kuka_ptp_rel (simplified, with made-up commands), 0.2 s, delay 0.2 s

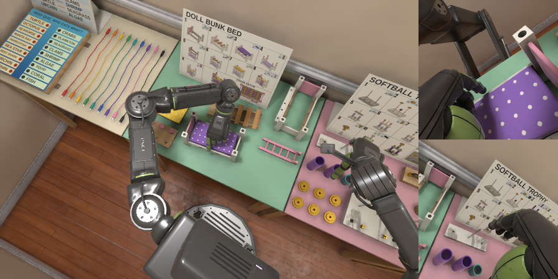R joints 113 38 -76 104 -99 98 -115, 477 -129 1090, 0 0 -100, 100 0 0, 96, tips 15 -12 123, 21 106 124, 4 106 125, -13 107 122, -28 104 102. L joints 89 50 -97 90 121 -103 -122, 387 256 822, -2 -1 -100, 96 28 -2, 66, tips 15 8 124, 15 -102 125, 7 -43 74, -10 -40 65, -21 -39 57. Torso joints 305. Base. Camera 108 64 1829, 24 19 -95, 59 -80 -1

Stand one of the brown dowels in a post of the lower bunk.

L: PTP_REL {A1 2.62, A2 4.47, A3 2.28, A4 2.21, A5 3.78, A6 -0.08, A7 7.82}
L: GRIP(66.0)
